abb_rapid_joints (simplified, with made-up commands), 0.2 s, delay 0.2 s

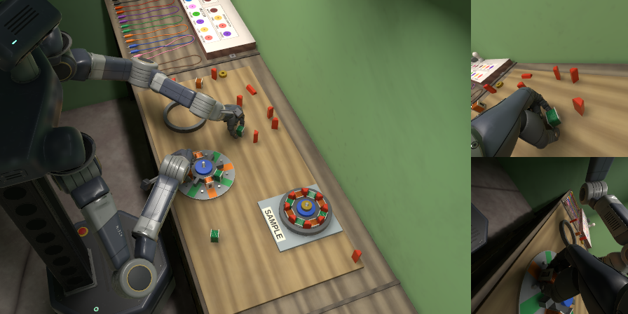R joints 71 57 -101 122 69 -59 -49, 370 -102 842, 34 1 -94, -2 100 1, 11, tips 16 28 124, 16 64 125, 7 45 63, -10 42 56, -22 42 51. L joints 8 58 -72 75 15 -92 107, 594 27 832, 19 -20 -96, -71 -71 0, 21, tips 15 -22 124, 15 -72 125, 6 -43 74, -10 -40 66, -22 -39 60. Torso joints 523. Base. Camera 220 -947 2011, 22 58 -79, 94 -34 0
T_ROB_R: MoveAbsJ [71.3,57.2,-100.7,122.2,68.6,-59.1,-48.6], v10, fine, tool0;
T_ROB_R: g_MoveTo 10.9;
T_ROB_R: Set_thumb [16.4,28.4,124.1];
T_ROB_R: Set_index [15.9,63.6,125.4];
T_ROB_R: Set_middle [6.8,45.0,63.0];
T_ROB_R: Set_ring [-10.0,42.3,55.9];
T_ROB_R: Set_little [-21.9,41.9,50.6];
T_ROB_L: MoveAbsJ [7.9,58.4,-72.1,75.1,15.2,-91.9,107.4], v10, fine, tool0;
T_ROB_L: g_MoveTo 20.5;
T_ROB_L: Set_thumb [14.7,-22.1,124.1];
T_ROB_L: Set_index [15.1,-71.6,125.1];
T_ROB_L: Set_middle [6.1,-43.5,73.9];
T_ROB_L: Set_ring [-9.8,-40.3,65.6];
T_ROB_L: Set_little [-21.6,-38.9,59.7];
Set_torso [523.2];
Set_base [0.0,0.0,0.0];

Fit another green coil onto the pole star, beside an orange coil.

T_ROB_R: MoveAbsJ [71.6,57.1,-100.9,122.5,68.3,-59.1,-48.4], v10, fine, tool0;
T_ROB_R: g_MoveTo 12.2;
T_ROB_R: Set_thumb [16.2,26.3,124.1];
T_ROB_R: Set_index [15.8,64.9,125.5];
T_ROB_R: Set_middle [6.8,45.1,63.0];
T_ROB_R: Set_ring [-10.5,41.8,56.6];
T_ROB_R: Set_little [-21.4,41.5,51.0];
T_ROB_L: MoveAbsJ [8.0,58.5,-72.5,75.3,15.0,-91.9,107.0], v10, fine, tool0;
T_ROB_L: g_MoveTo 13.7;
T_ROB_L: Set_thumb [14.7,-27.1,124.2];
T_ROB_L: Set_index [15.1,-67.6,125.1];
T_ROB_L: Set_middle [6.1,-43.5,74.0];
T_ROB_L: Set_ring [-9.8,-40.4,65.6];
T_ROB_L: Set_little [-21.2,-38.8,59.1];
